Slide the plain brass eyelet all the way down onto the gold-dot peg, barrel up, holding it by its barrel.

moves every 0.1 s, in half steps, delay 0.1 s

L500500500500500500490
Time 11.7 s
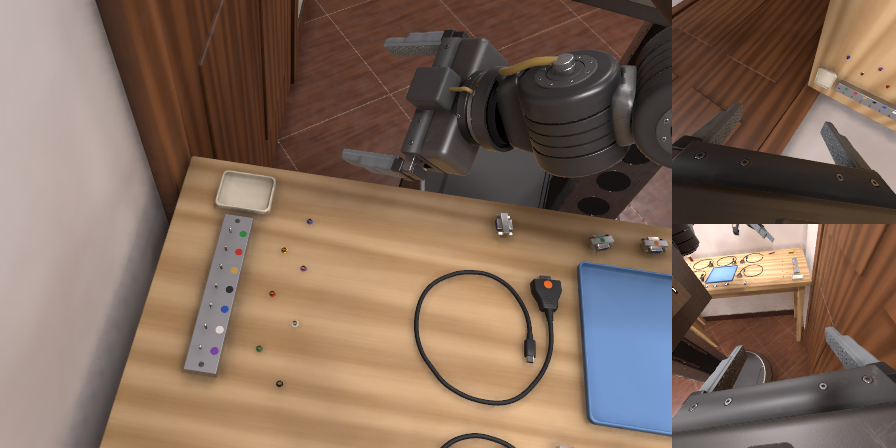C560 R523605509491553415401488504110e579595598 L517621355437558552468541415110e621599307

L498502500502498498500
L496504498505492493479
L495510495512484485500
L491516495519474478483
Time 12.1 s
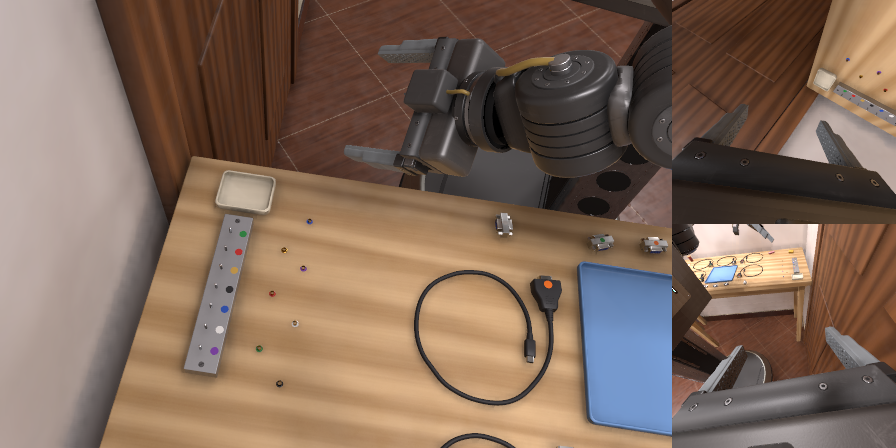C560 R523605509491553415401488504110e579595598 L516623354437559551475547415089e620598307

L487524492528464469500
L483532490535454462489
L481536488537446458500
L479536487539440458489e473496493
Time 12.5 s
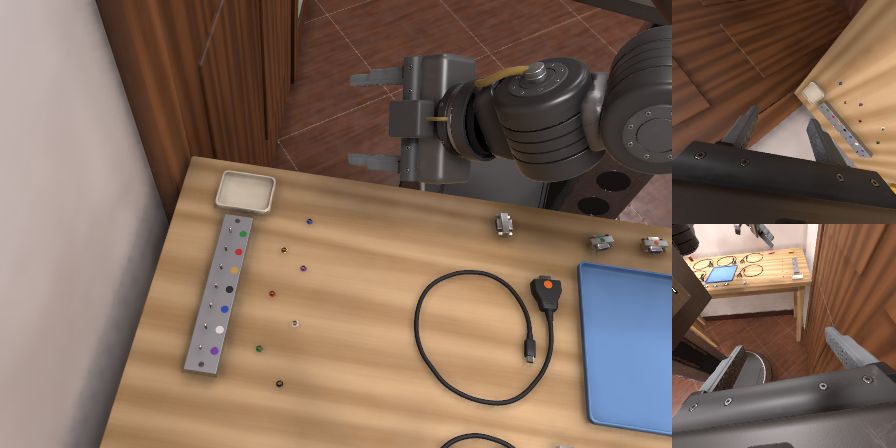C560 R523605509491553416401488504110e579595598 L513629352437564545516567427068e616596305

L480538485539438458500e468500494
L480538485539438460490
L482538486539436462500
L482538486537436464489
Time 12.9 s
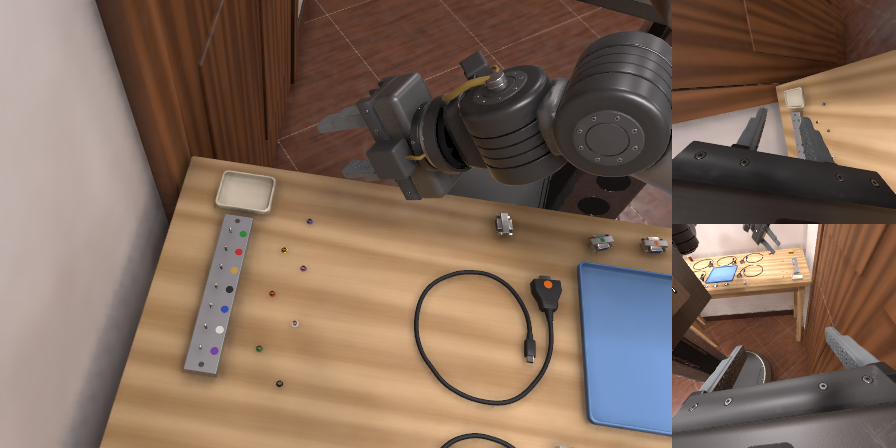C560 R523605509491553416401488504110e579594598 L508637349438570536561571466047e609595304

L482538486537434464500
L482538486536432466490
L482540486536430470500e462498497
L482540486536428472489e460504497
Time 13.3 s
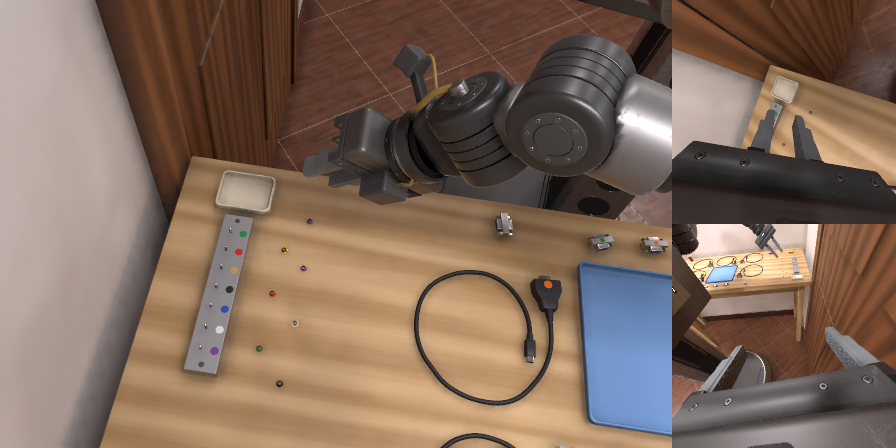C560 R523605509491553416401488504110e579595598 L504645346441576526581556520026e602593303

L482538486533428474500
L482538486533428476500
L482540484533426478500
L482540484531424480500
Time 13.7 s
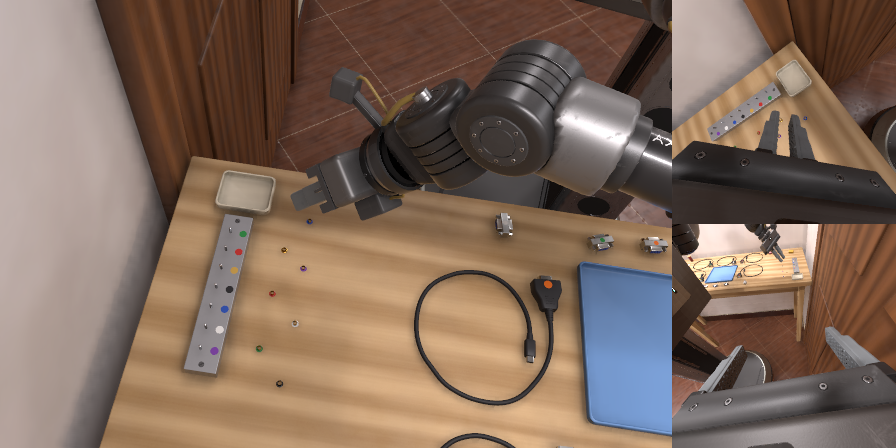C560 R523605509491553415401488504110e579594598 L500654343444582515564530571015e593593303

L482540486530424484500e451502502
L484538486528426487500e455510503
L486534486525434491500
L487526488521444492500
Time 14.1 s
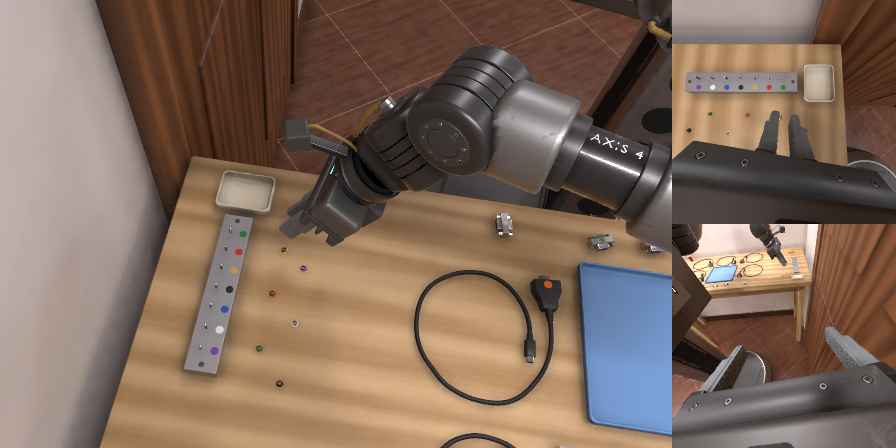C560 R523605509491553416401488504110e579595598 L497662340448585504520508598015e583594303

L493520491515458496500
L495512495508474497500
L498506498504486498500
hold
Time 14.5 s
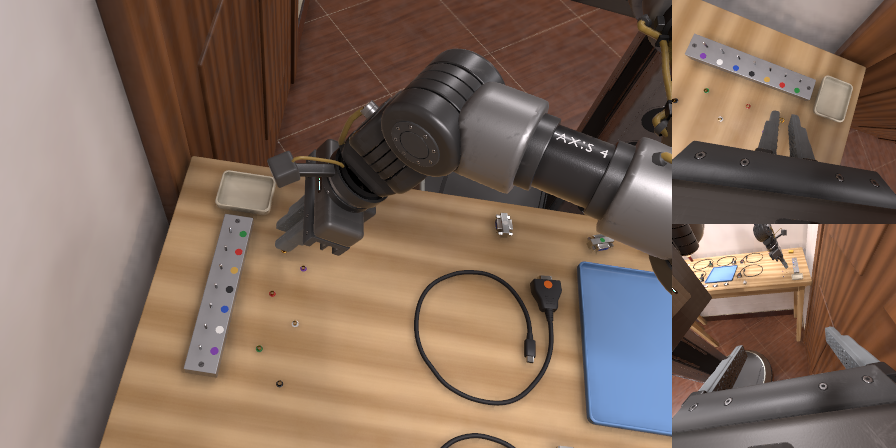C560 R523605509491553415401488504110e579595598 L495665338450586499498500600015e579594304

L500500500
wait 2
L498504502
L494512501
L494518501
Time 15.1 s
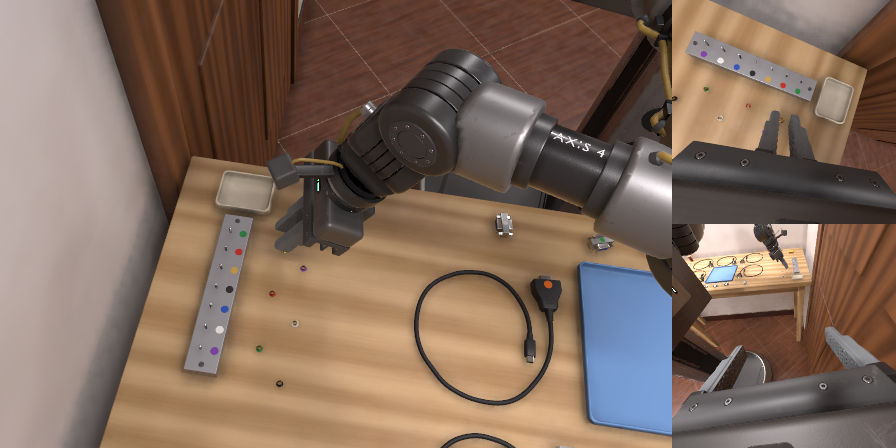C560 R523605509491553415401488504110e579595598 L495665338450586499498500600015e578594304

L494524499
L496522500
L498518500
L500514500
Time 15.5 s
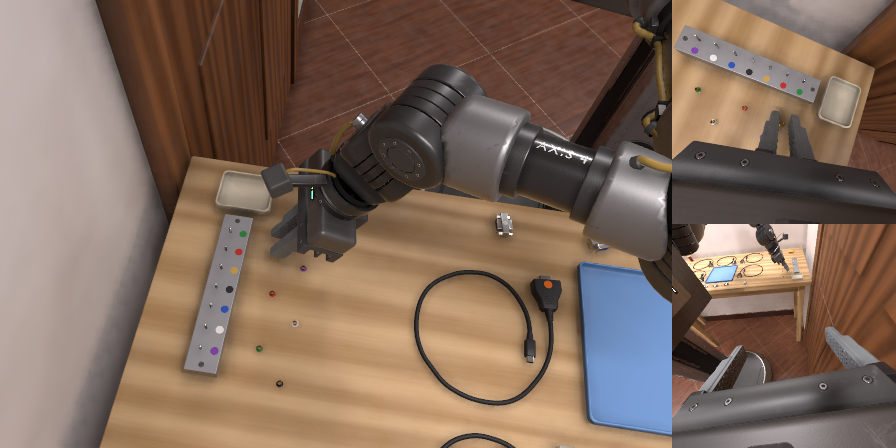C560 R523605509491553415401488504110e579595598 L494670338450586499498500600015e577594304

L500510502
hold
hold
L502500500500500500497
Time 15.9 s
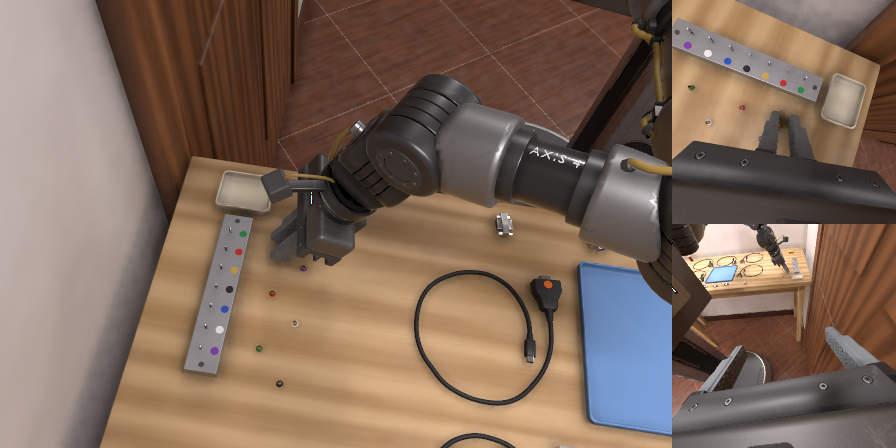C560 R523605509491553415401488504110e579595598 L494672339450586499498500600015e577594304

hold
hold
L500498500500500500497
hold
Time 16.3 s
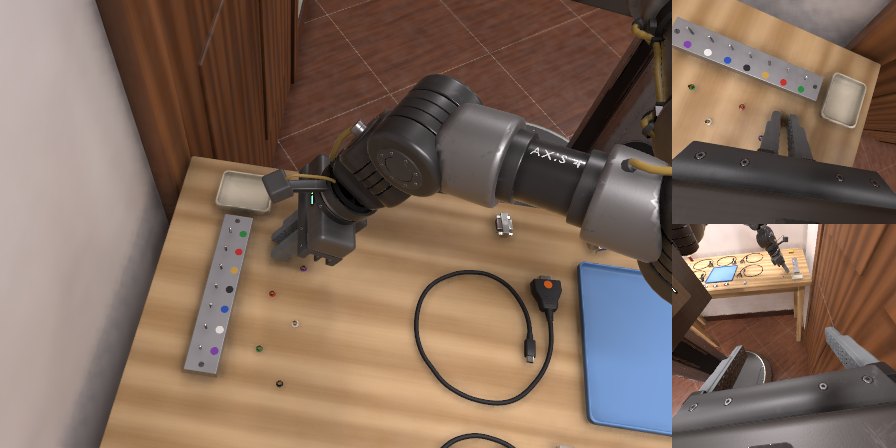C560 R523605509491553415401488504110e579595598 L494672339450586499498500600008e577594304

L500500500500500500497
L500500500
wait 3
L500490500500500500507
L498476498
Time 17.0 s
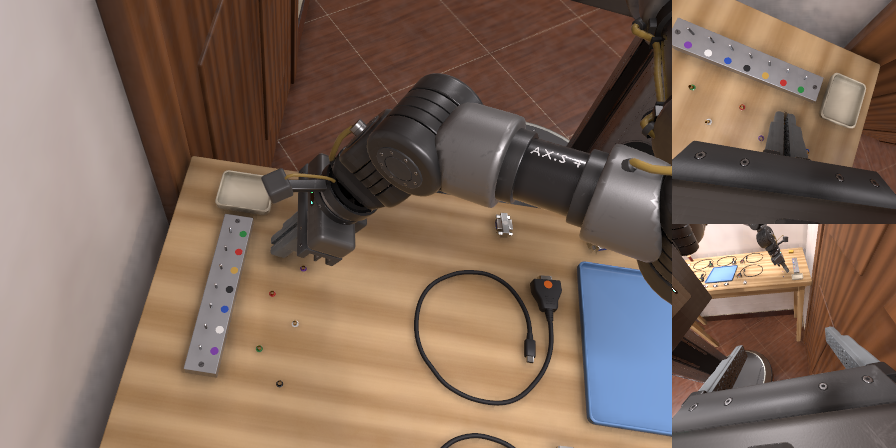C560 R523605509491553415401488504110e579595598 L494672339450586499498500600004e577594304

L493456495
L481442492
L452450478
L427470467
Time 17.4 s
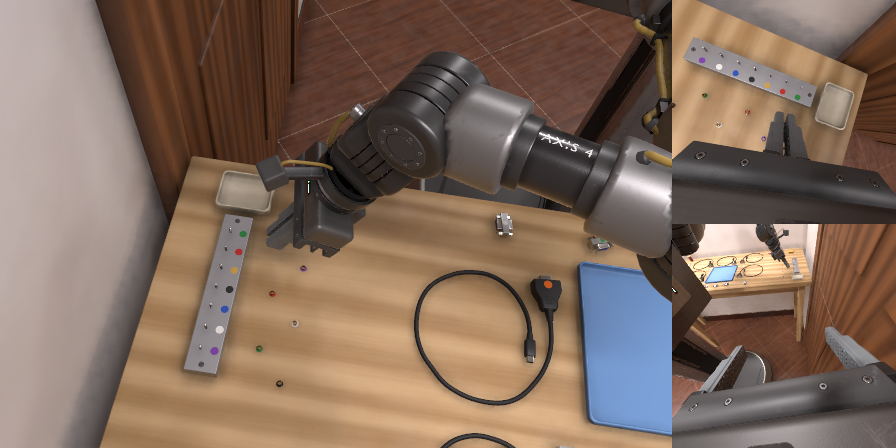C560 R523605509491553415401488504110e579595598 L491662337449586499498500600004e575593304

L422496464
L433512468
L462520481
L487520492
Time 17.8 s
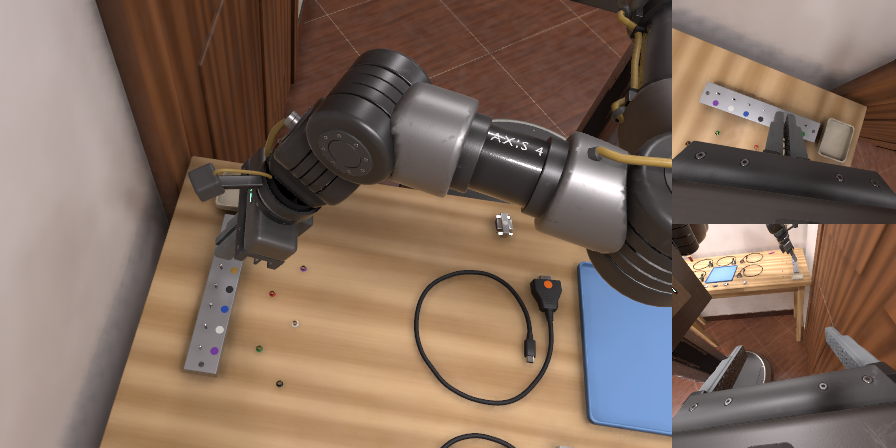C560 R523605509491553416401489504110e579595598 L476662330450587499498500600004e566594307

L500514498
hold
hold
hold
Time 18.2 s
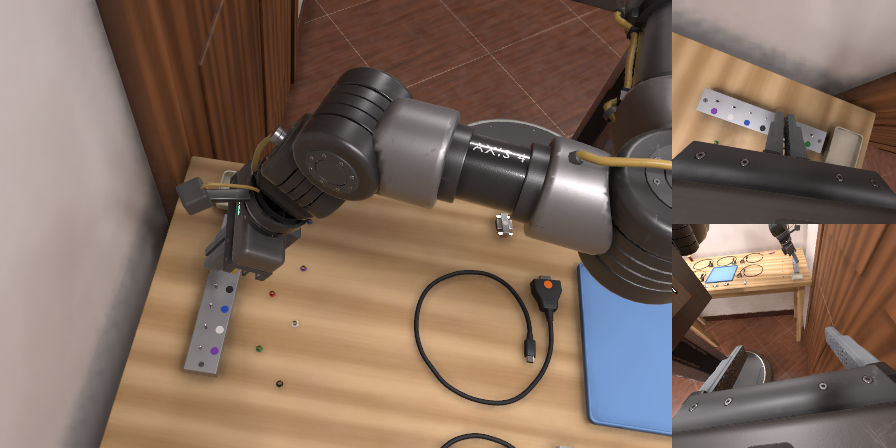C560 R523605509491553415401488504110e579595598 L476664330450586499498500600004e566595307

L500500500499500506500
L500500500500500516500
L500500502499500522500
Re500498500 L502500500499500526500e544502489
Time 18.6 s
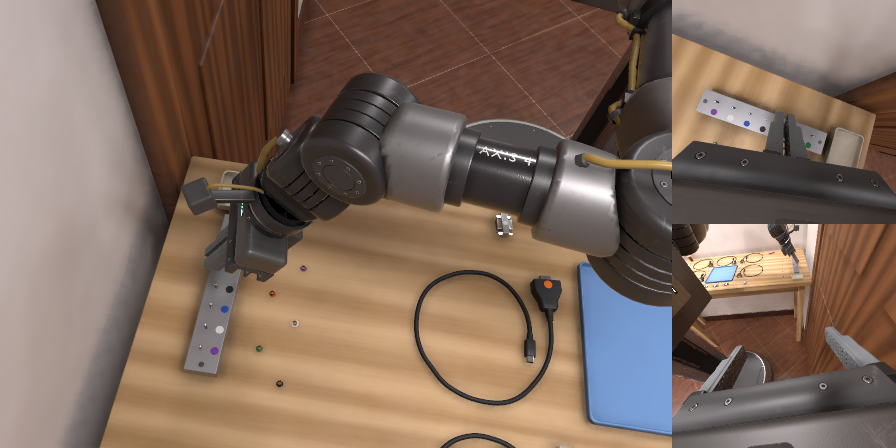C560 R523605509491553415401488504110e579595598 L476664330444583498498500600004e571594305

L502502500500500520500
L502504500501500510500
L502506500
L500506500
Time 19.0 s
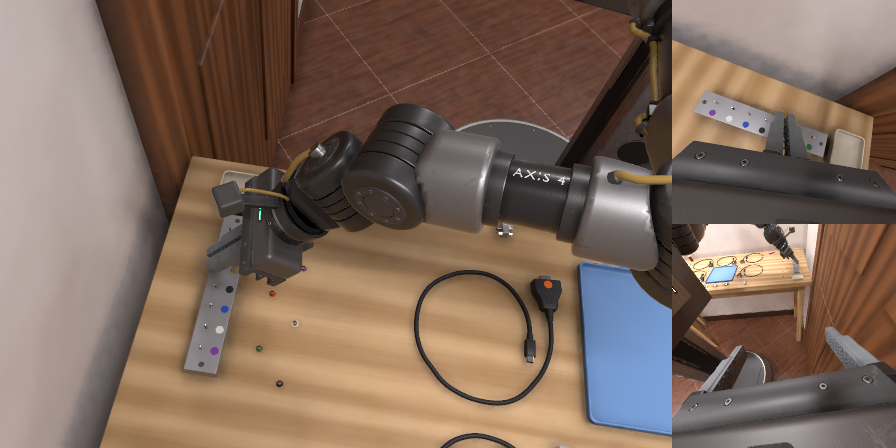C560 R523605509491553415401488504110e579594598 L476665330435576498497500600004e575594304

L500506500
L500508500
L500510500
L500508500
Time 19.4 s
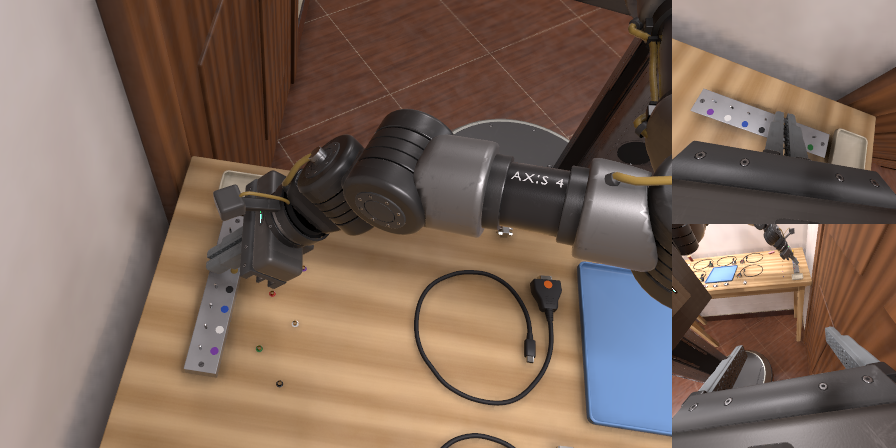C560 R523605509491553415401488504110e579594598 L476667330435576498498500600004e575595305

L500506500
hold
L500502500
hold
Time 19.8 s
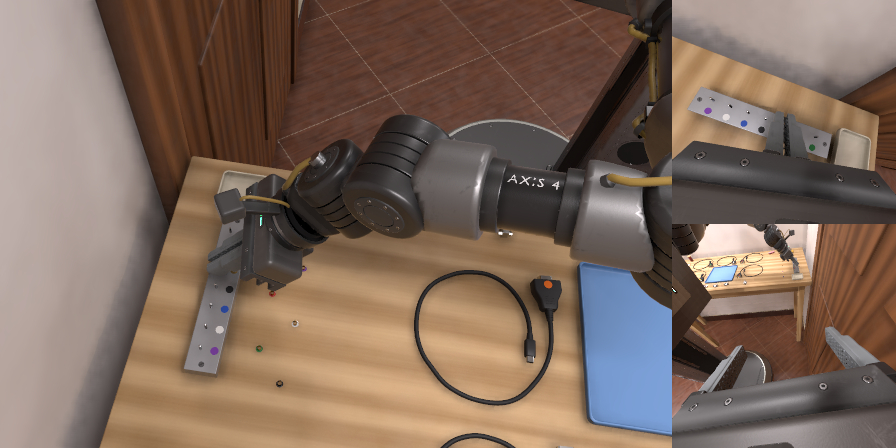C560 R523605509491553415401488504110e579594598 L476668330435576498497500600004e575595305

hold
L500502500500500500510
L500502500500500500506
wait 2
L500492500
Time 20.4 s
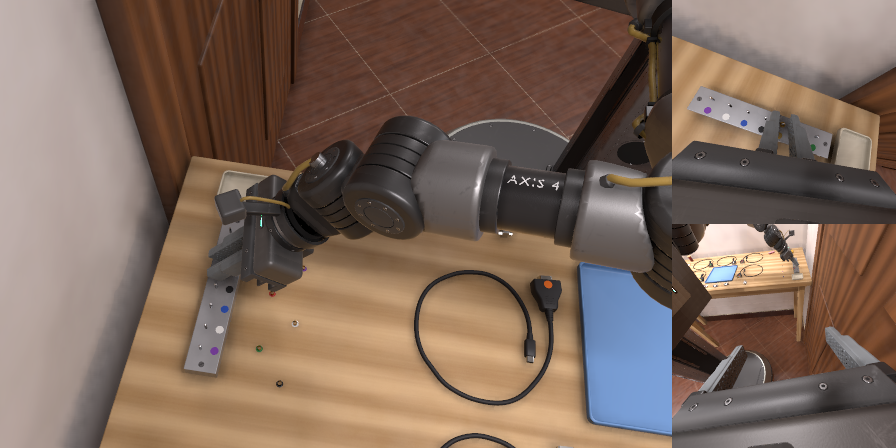C560 R523605509491553415401488504110e579594598 L476668330435576498498500600010e574595305

L502480500
L504462502
L505440505
L515428510
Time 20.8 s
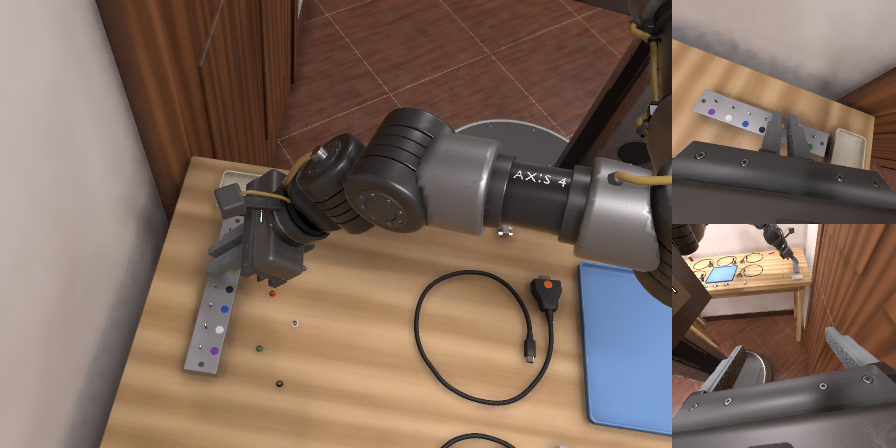C560 R523605509491553415401488504110e579594598 L476662330435576498498500600010e576594304

L530430518
L536444520
L528464516
L515482510
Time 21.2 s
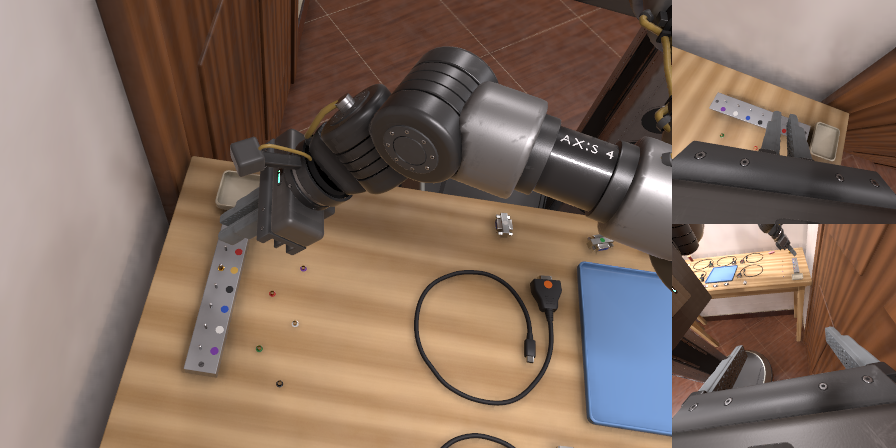C560 R523605509491553415401488504110e579594598 L482649333435576498498500600010e581592304

L505494505
hold
hold
hold
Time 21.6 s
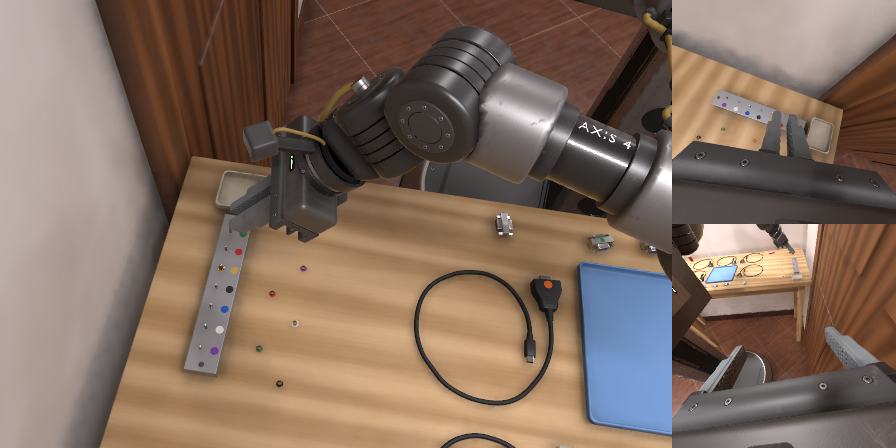C560 R523605509491553415401488504110e579594598 L483648334435576498497500600010e581592304

hold
hold
hold
hold
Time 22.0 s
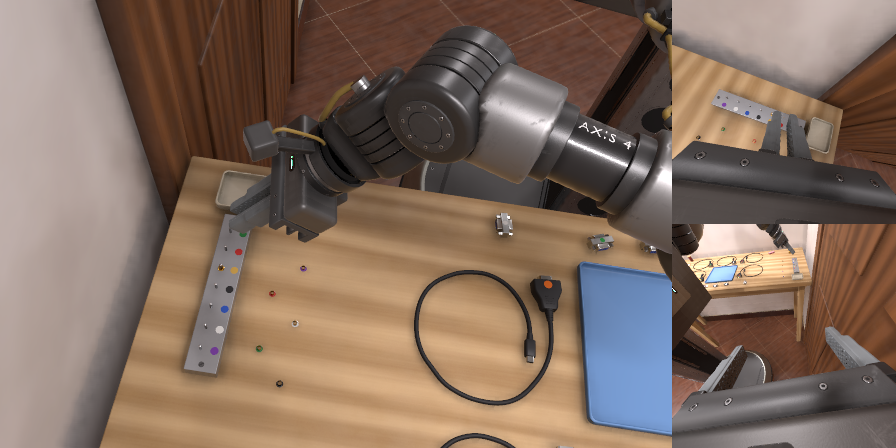C560 R523605509491553415401488504110e579594598 L483648334435576498497500600010e581592304

hold
hold
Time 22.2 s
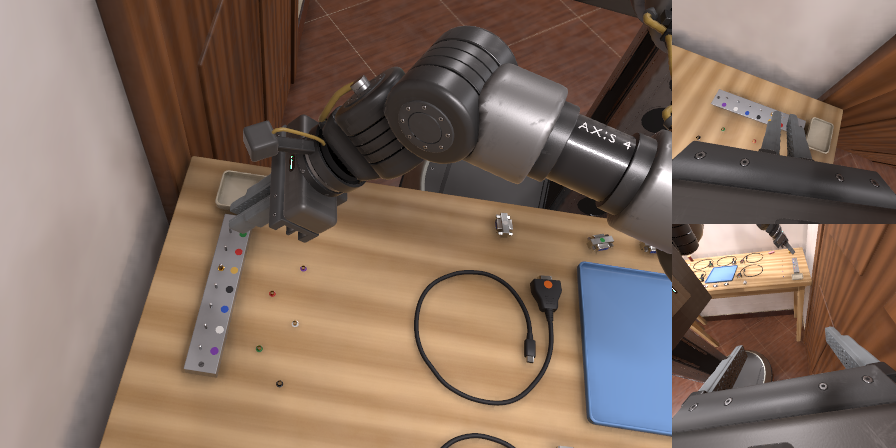C560 R523605509491553415401488504110e579594598 L483648334435576498497500600010e581592304

hold
hold
hold
hold
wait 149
done
